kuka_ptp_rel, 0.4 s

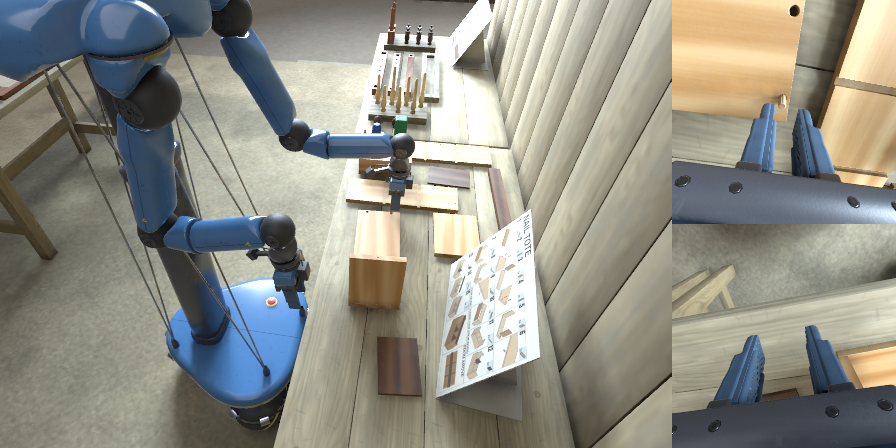R joints 6 -20 131 0 -103 -6, 324 -242 120, 12 -1 -99, 0 100 -1, 41. L joints 0 17 79 0 -96 0, 542 214 56, 0 0 -100, 0 100 0, 20. Torso joints 717. Base. Camera 531 -864 993, -12 71 -69, 99 16 -1

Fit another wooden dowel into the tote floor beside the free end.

L: PTP_REL {A1 6.67, A2 4.59, A3 0.70, A4 -1.47, A5 -1.20, A6 -4.86}
